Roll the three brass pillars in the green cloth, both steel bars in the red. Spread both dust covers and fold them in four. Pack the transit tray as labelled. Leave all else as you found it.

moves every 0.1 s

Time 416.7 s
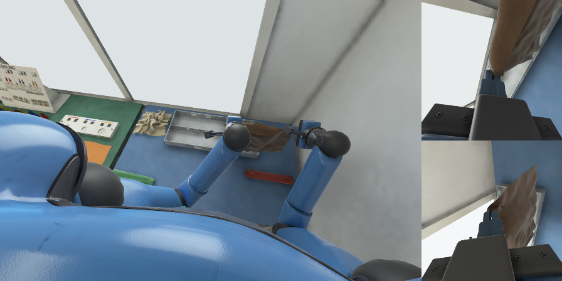C560 R588638345505571571495571429002e565651248 L523638349505571570494571429003e473650273

B472523542
L505500500 B480516531
B489508517
hold
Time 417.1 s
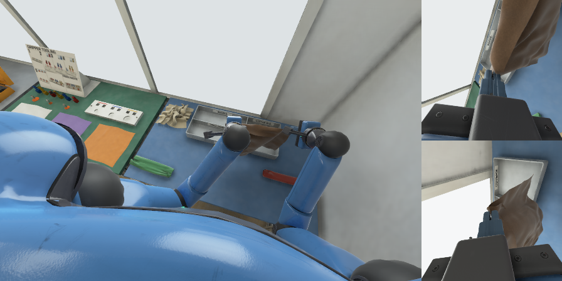C559 R589637345506570571495571430002e567651250 L524637350506570571495571430003e475651275

hold
hold
hold
hold
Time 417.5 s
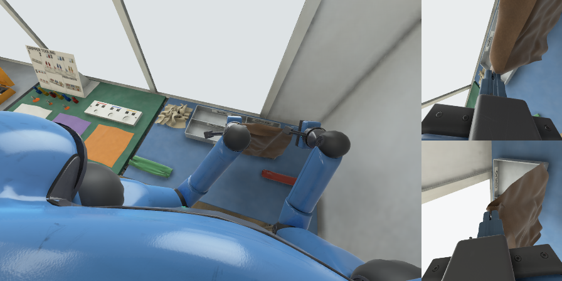C560 R588638345505571571495571430002e564651248 L523638349505571570494571429003e472650273

hold
hold
hold
R502501501
